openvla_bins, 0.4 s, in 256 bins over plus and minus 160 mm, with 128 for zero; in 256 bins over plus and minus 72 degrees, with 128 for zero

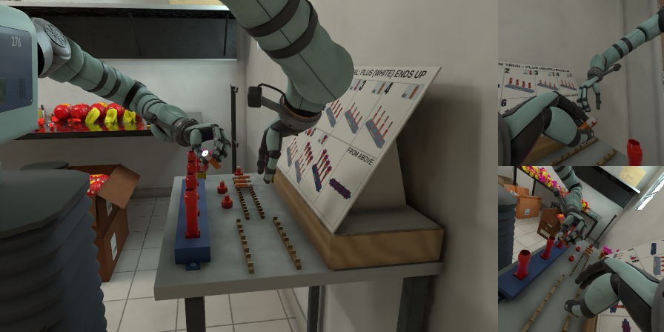R 29 11 596, -23 94 24, -11 -27 96, 30, tips 13 18 105, 18 60 105, 4 61 105. L -75 -18 684, 19 74 -65, -89 41 21, 11, tips 13 -27 104, 18 -50 106, 3 -51 105. Base. Camera 1107, 0 -96 -28

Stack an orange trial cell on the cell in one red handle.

128 128 128 128 128 128 96 128 128 128 128 128 128 128 128 128 112 128 84 81 87 136 0 129 128 128 128 129 127 128 128 128 128 128 128
